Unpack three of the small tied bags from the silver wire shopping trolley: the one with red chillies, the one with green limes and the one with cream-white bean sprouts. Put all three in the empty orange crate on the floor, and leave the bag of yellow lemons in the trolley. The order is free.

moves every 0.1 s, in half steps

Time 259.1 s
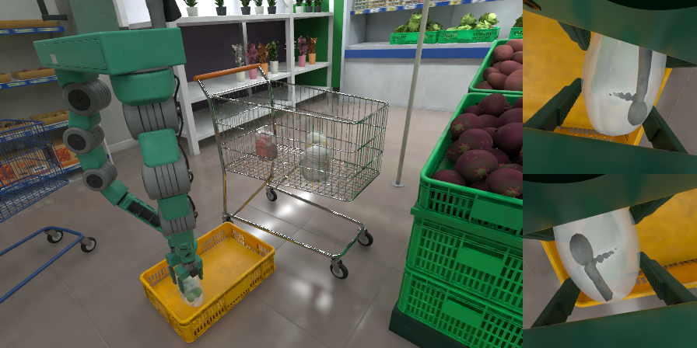C527 R398758490489599510570500572089e425619430 L387758501505598483430491429088e325620512

R493548519 L514552497
R492534520 L513538498
R492524520 L513528498
R492518520 L513522498
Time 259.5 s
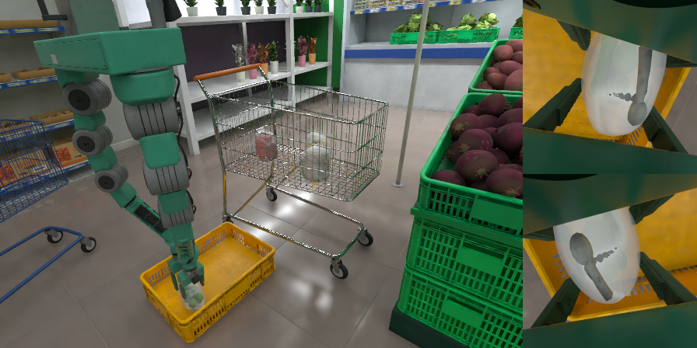C527 R398767490489599510570501572089e421621441 L387767501505598483430491429088e336622512

R493514519 L513518498
R504512507 L507512504499498496500
R507510496506500500500 L494512509
R507506493 L490510507
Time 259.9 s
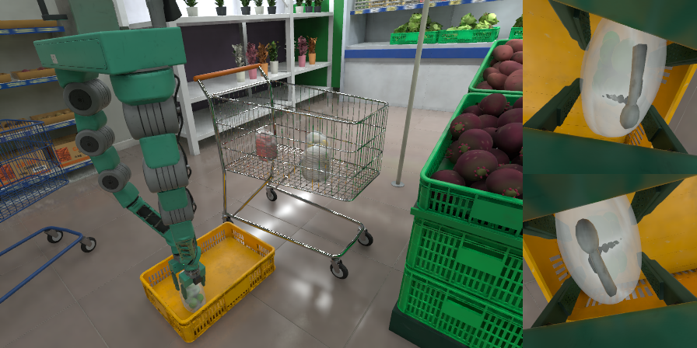C527 R399768491486598512570501572089e420621445 L388768503506598481430491429087e339623512

hold
hold
hold
hold
R506506491500500497515 L496504501501500501518
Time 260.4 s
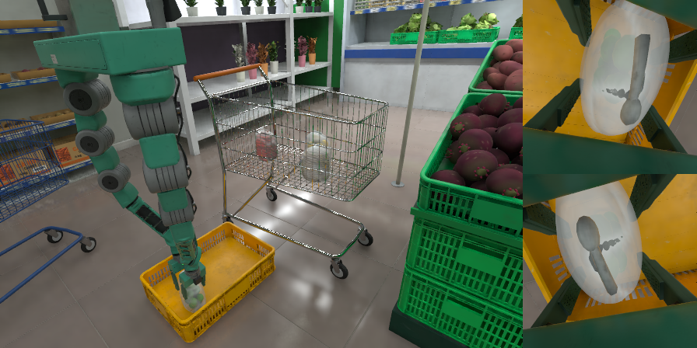C527 R399768491486598512570501572089e420621444 L387769503507598481430491429086e339623512

hold
hold
hold
hold
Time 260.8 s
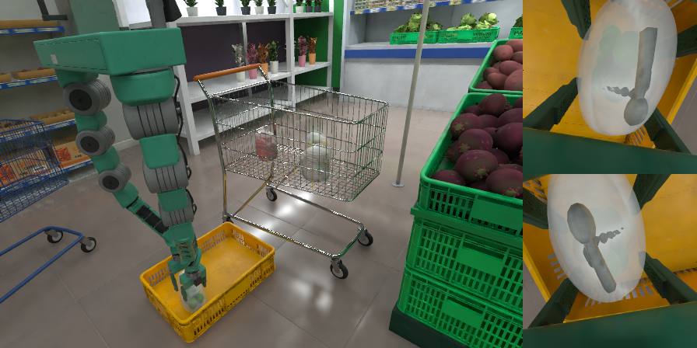C527 R399769490487598512570501572098e420621444 L387769503506598482431491429098e339623512

R500498503
hold
hold
R506490497 L494490506
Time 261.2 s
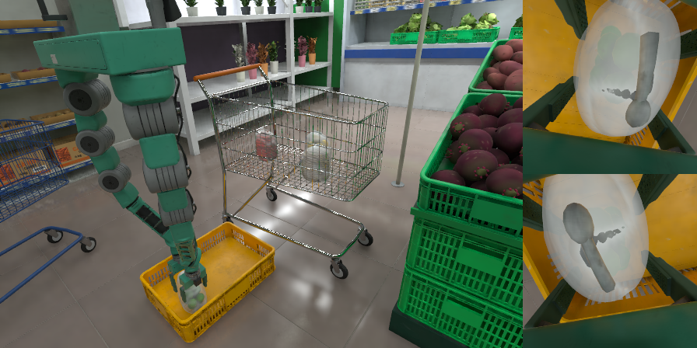C527 R399769490487598512570501572104e420621444 L387769503506598482430491429104e339623512

R515472487 L483474517
R522452480 L476452522
R520428486e534490391 L488430516
R514410497 L503410511e412476485
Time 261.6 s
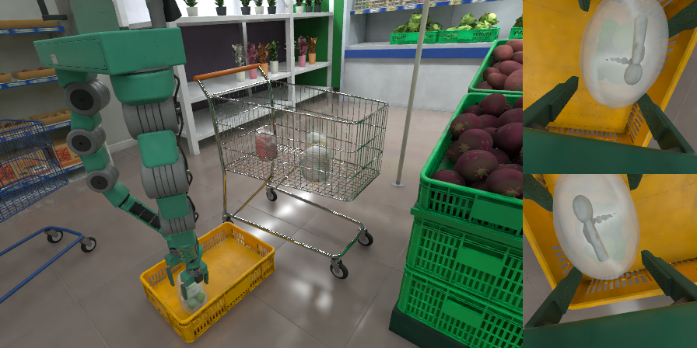C527 R403760487487598512570501572104e426620428 L383760507506598482430491429104e326620510

R517398514 L517396517e420478482
R524394524501502499500 L526392525
R529396531504504501500 L533394532504504501500
R535398533504506504500 L540396536507506501500
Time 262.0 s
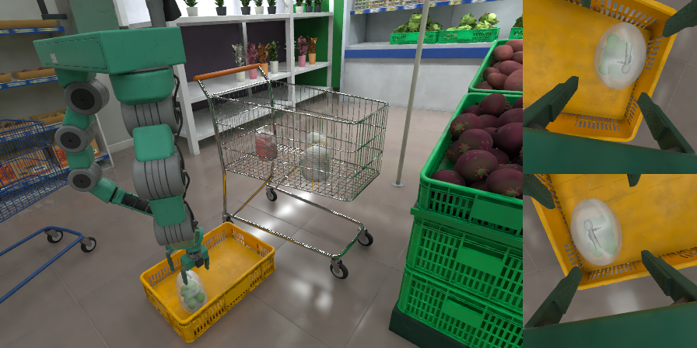C527 R407740491487598513570500571104e428615413 L388740511506598482430492429104e313616507

R539402535506508506500 L545398540509508503500
R542406540507508504500 L547402546510508504500
R543410545507508504500 L550406549509508506500
R546412547507508504500 L553408551509508506500
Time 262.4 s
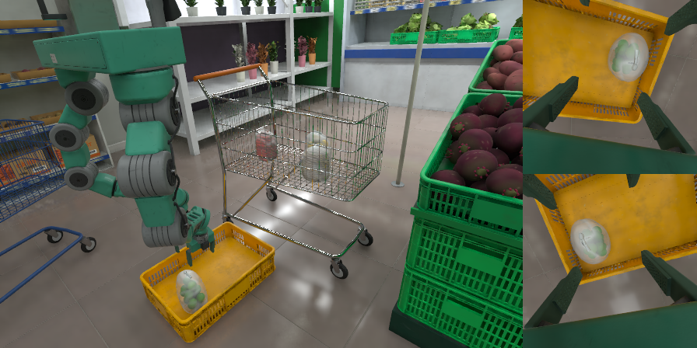C527 R415721499484597519574499567104e425611406 L396720519503599488426494433104e313614505

R547414549507508504500 L556410554510508504500
R552416550507508504500 L558410556511508505500
R552418550506508506500 L559414554511508505500
R553420551506508506500 L560414556509508506500
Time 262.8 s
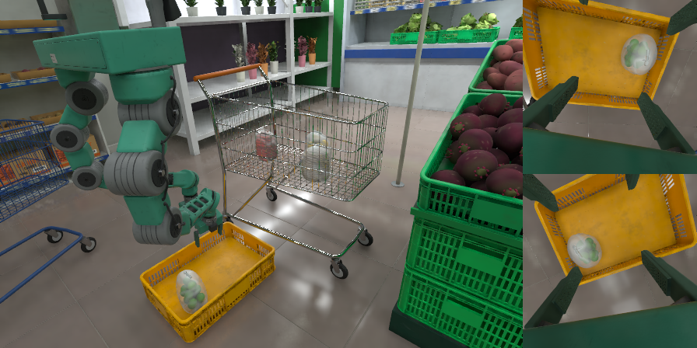C527 R424704508482595524578499563104e421609406 L407702530500600495423496437104e320615506

R552420553507508504500 L560416558509508506500
R553422554507508504500 L562416560510510504500
R555424553506508506500 L560418558510510504500
R555422553506508506500 L560418558510508504500
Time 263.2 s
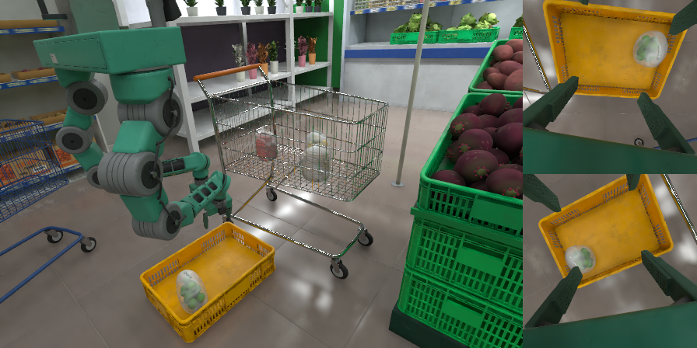C527 R435688519480593530581499558104e419609412 L419686541497600501419498441104e332616510

R553422554507508504500 L560418558509508506500
R553422554507508504500 L562418557510508504500
R553422551507508504500 L562418557510508504500
R553422551506508506500e518502548 L559418557510508504500
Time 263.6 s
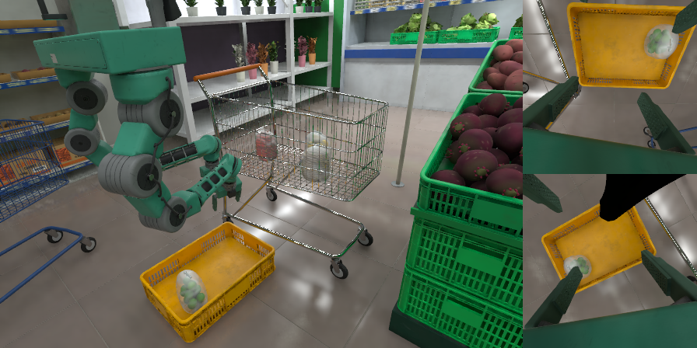C527 R445672530479591535584499554104e421609421 L431669553494600508416499446104e347614515

R552420550506508506500e521502551 L558414556509508506500
R550416551507508504500 L556412554510508504500
R547410546507508504500 L553406551509508503500
R540412539506508506500 L543408545509508503500
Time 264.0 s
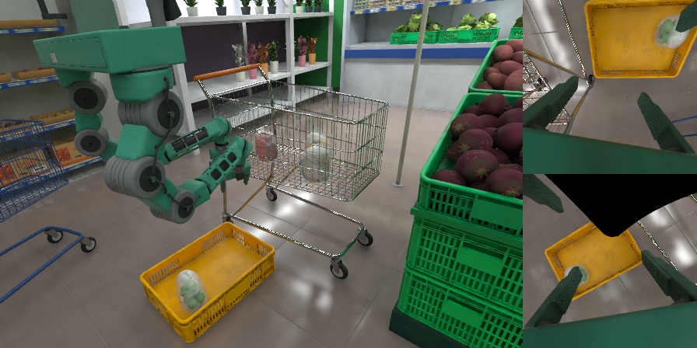C527 R456656539478589541587499549104e425608431 L442652564492599514413500451104e361608521

R526416528506506506500 L530414529507508504500
R516432518506506503500 L519432518507506504500
R506462506 L507460507
R500488500
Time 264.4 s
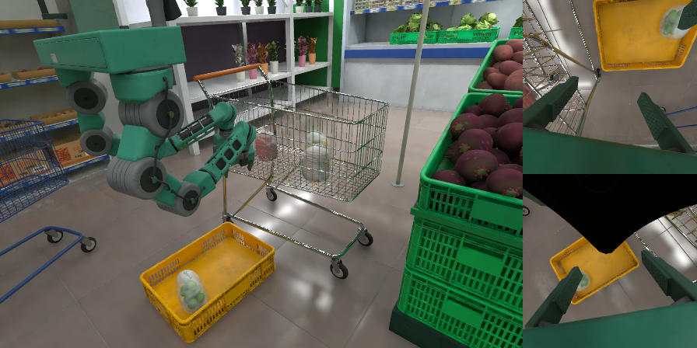C527 R460642544478587545589500546104e427606435 L447638568490598519411500454104e368603523

hold
hold
hold
hold
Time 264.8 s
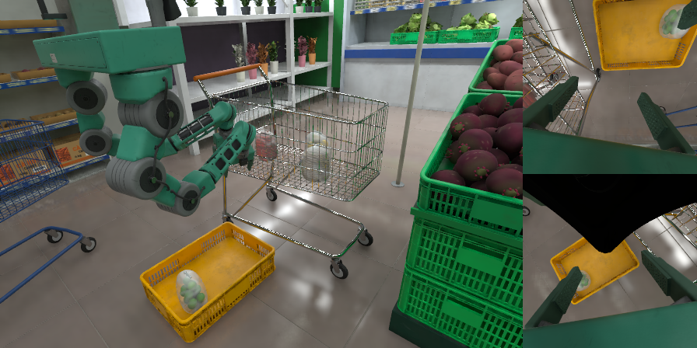C527 R460642544478587545589500546104e427606435 L447638568490598519411500454104e368603523

hold
R500500500
R501500501
hold
hold
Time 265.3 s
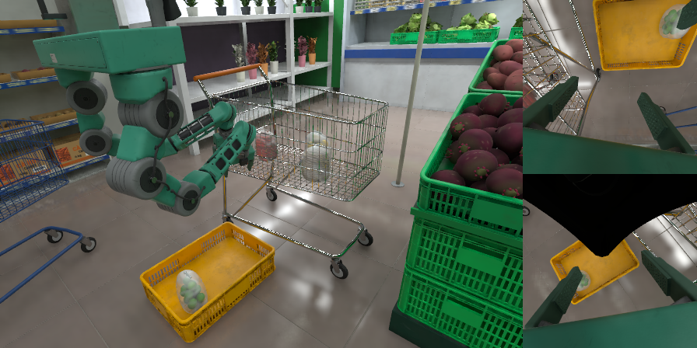C527 R460642544478587545589500546104e428606435 L447638568490598519411500454104e368603523

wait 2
R500498500 L500498500
R500490500e501492501 L500490500e501496501
R500482500e501482501 L500482500e500486500
R500472500e500470500 L501472501e500474500
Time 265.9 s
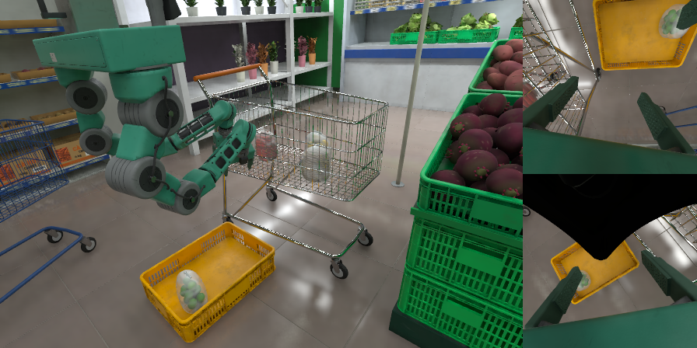C527 R460640544478587545589500546104e428604435 L447636568490598519411500454104e368602523

R500466500e500464500 L500464500e500464500
R500456500e501460501 L500456500e500460500
R500448500e503458503 L500448500e501456501
R500450500e501456501 L500452500e501456501
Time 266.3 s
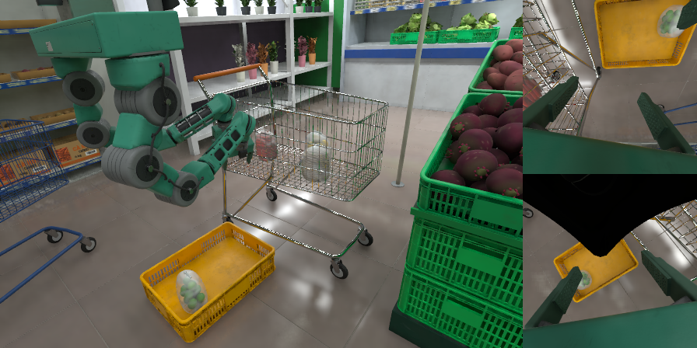C527 R460632544477587544589500546104e428597435 L447628568490598519411500454104e369594524

R500454500e501456501 L501452501e500454500
R500458500e500456500 L500456500e500456500
R500456500e501456501 L500456500e500456500
R500456500e501456501 L500456500e500456500
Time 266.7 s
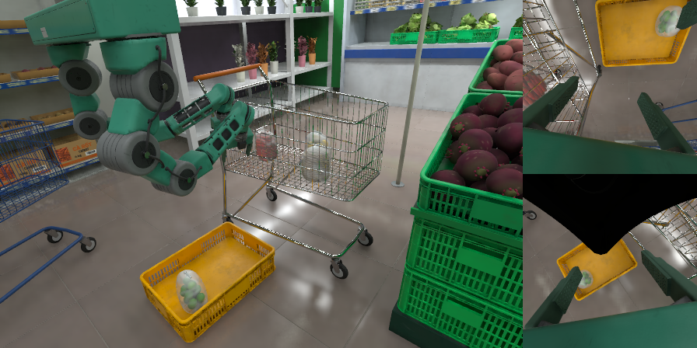C527 R460623544478587545589500546104e428588435 L447618568490598519411500454104e369585524

R500458500e500456500 L500458500e499456499
R500456500e500454500 L500456500e499456499
R500458500e500454500 L500458500e499456499
R500454500e501456501 L501454499e500456500
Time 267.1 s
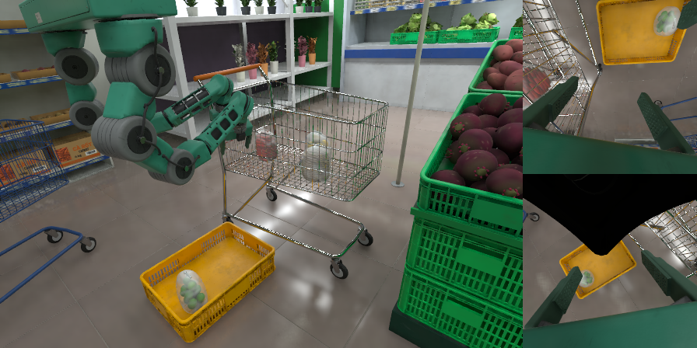C527 R460614544478587545589500546104e428579435 L447610568490598519411500454104e369576524

R500456500e501456501 L500456500e500456500
R500456500e500456500 L500456500e500456500
R500458500e500456500 L500458500e499456499
R500456500e501456501 L500456500e500456500
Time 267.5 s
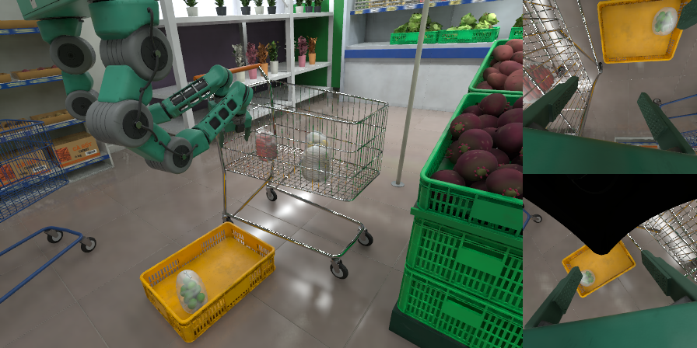C527 R460605544478587545589500546104e428570435 L447601568490598519411500454104e369567524

R500456500e501456501 L500456500e500458500
R500456500e501456501 L500456500e500458500
R500460500e500458500 L500458500e500458500
R500460500e500458500 L500460500e499458499
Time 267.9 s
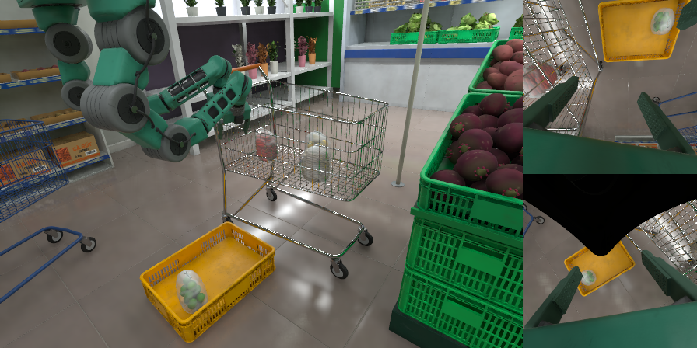C527 R460596544478587544589500546104e428562435 L447592568490598519411500454104e369559524

R500456500e501458501 L500458500e500456500
R500458500e500458500 L500458500e500458500
R500458500e500458500 L500456500e500458500
R500458500e500458500 L500458500e500458500
